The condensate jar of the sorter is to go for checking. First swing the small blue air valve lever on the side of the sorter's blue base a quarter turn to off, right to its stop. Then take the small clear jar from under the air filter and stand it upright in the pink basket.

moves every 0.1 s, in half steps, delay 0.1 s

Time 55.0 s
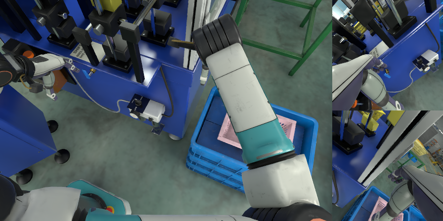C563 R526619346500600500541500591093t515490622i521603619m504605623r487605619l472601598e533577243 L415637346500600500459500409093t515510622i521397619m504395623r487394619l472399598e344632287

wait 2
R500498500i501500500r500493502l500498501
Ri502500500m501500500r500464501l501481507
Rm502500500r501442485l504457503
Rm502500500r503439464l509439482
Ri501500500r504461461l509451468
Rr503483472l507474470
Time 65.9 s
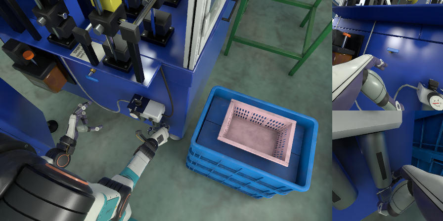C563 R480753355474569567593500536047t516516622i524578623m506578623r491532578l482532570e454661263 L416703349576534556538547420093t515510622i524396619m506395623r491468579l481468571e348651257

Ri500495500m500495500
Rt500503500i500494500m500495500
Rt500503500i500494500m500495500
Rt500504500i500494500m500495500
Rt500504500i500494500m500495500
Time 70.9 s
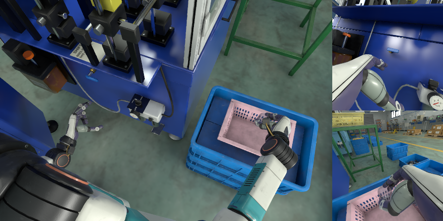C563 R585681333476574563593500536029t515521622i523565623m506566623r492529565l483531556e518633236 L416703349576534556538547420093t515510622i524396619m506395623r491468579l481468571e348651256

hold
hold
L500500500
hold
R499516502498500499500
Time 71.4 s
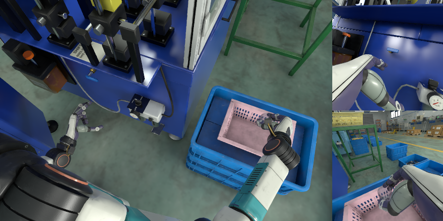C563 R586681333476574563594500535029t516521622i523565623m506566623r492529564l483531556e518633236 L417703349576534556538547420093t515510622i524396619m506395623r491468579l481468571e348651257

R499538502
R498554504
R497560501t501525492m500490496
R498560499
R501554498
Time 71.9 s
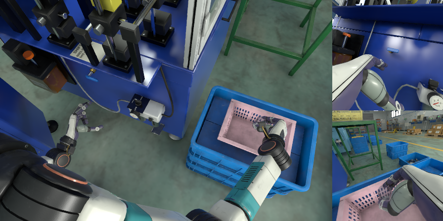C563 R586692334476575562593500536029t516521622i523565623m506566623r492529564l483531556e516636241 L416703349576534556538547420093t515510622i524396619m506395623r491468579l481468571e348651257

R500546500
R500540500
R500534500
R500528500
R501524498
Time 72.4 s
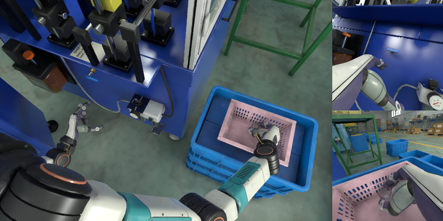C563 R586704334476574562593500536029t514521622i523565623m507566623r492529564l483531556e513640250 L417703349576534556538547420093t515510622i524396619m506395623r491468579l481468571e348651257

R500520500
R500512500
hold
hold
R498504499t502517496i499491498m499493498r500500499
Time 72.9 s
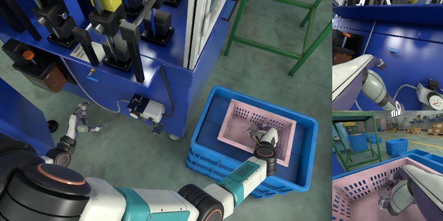C563 R586708333477574563594500535029t515521622i524565623m507566623r492529564l483531556e513640254 L416703349576534556538547420093t515510622i524396619m506395623r491468579l481468571e348651257

Rt500504500i500498500m500498500r500500499
Rt499500500i500501500m500501500r499500500
Rt499500500r499500500
Rt499500500i499501500m500501500r500500499
R498500499t500499500m500501500r500500499
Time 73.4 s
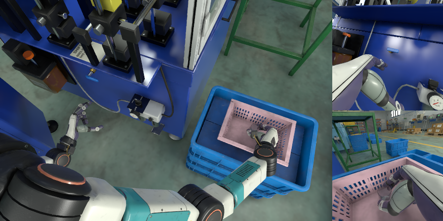C563 R586708333477575562594500535033t516519622i524567623m507567623r492528564l483531556e513640254 L416703349576534556538547420093t515510622i524396619m506395623r491468579l481468571e348651257

R498486499t500497500i500504500m500504500
R500466500t500494499i500513499m500509499r500500503l500500506
R501442498t500492499i500514499m500511499r500499506l500500505
R503426493500502500500t500491500i500512499m500512500r499502509l499500507
R505420478500506500500t499492500i500508499m500510500r499501506l500500507 L498498499
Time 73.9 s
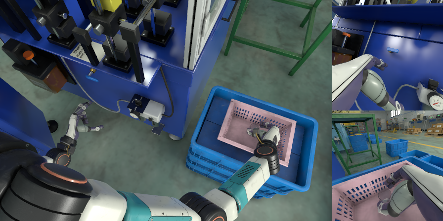C563 R586702333477575562594500535048t516514622i523578624m507576622r492528568l483531560e514639248 L417703349576534556538547420093t515510622i524396619m506395623r491468579l481468571e348651257

R513424462500510500500t500496500r499503507l500501508
R519436443502516501500t500499500r500501503l500501503
R522452435502518501500t500502500r500501503l500501502
R519468443502516501500r500501501l500501502
R515478456500512500500l500501504
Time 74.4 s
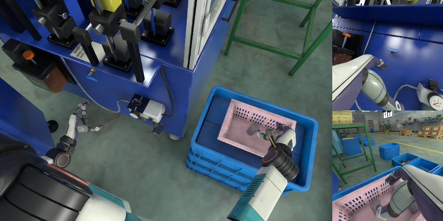C563 R590684322484575564597499524063t515508622i523586623m507586622r491531577l482532567e516632229 L416703349576534556538547420093t515510622i524396619m506395623r491468579l481468571e348651257

R506488476499506502500l500501502
Rl500500502
hold
hold
hold
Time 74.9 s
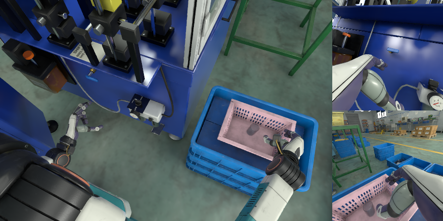C563 R592681316487575565598500519061t515509622i523586623m507586622r491532578l482532570e515631225 L416703349576534556538547420093t515510622i524396619m506395623r491468579l481468571e348651257

hold
hold
hold
hold
hold
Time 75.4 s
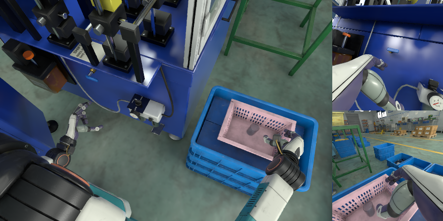C563 R592681316487575565598500519061t515509622i523586623m507586622r491532578l482532570e515631225 L416703349576534556538547420093t515510622i524396619m506395623r491468579l481468571e348651257

hold
hold
hold
hold
hold
hold
hold
hold
hold
hold
hold
hold
hold
hold
hold
hold
hold
hold
hold
hold
hold
R499500502
hold
hold
hold
hold
hold
hold
hold
hold
hold
hold
hold
hold
hold
hold
hold
hold
hold
hold
hold
hold
hold
hold
hold
hold
hold
L501500498
hold
R500498500 L500498500
R502498501 L502498501
hold
hold
hold
hold
hold
hold
hold
hold
hold
hold
hold
hold
hold
hold
hold
hold
hold
hold
hold
hold
hold
hold
hold
hold
hold
L498498499
hold
hold
R499498502
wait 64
done
